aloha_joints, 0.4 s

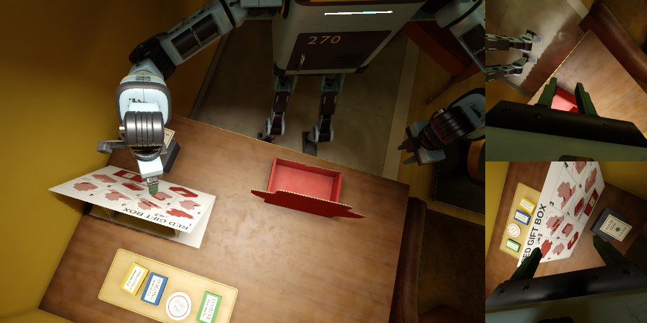R joints 67 62 -28 90 54 -115 78, 465 -550 338, 16 -25 -95, -95 -32 -8, 99. L joints 81 42 -68 113 -100 103 -15, 413 188 239, 1 0 -100, 99 13 1, 36. Torso joints 510. Base. Camera 668 -314 1074, -29 1 -96, 4 100 0
[1.417, 0.727, -1.194, 1.966, -1.741, 1.806, -0.267, 0.33, 1.163, 1.083, -0.483, 1.575, 0.951, -2.008, 1.369, 0.90, 0.510, 0.000, 0.000, 0.000]

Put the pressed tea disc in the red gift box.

[1.418, 0.725, -1.194, 1.964, -1.741, 1.807, -0.268, 0.33, 1.162, 1.082, -0.482, 1.574, 0.951, -2.006, 1.369, 0.90, 0.510, -0.001, -0.068, 0.176]
